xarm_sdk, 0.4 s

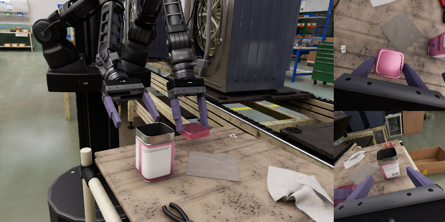R 676 16 869, 88 13 -46, 15 -99 0, 97. L 650 194 821, 43 2 -90, 14 -99 4, 81. Camera 1294 -147 1094, -89 35 -30, 36 93 3
right.set_servo_cartesian([676.0, 16.3, 869.4, 179.9, -62.4, 8.6])
right.set_gripper_position(753)
left.set_servo_cartesian([650.0, 194.1, 820.6, 177.4, -25.7, 9.2])
left.set_gripper_position(624)

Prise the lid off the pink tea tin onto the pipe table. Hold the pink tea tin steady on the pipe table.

right.set_servo_cartesian([675.8, 16.3, 869.6, 179.8, -62.4, 8.7])
left.set_servo_cartesian([649.6, 195.1, 784.9, 177.3, -25.9, 9.2])
left.set_gripper_position(549)
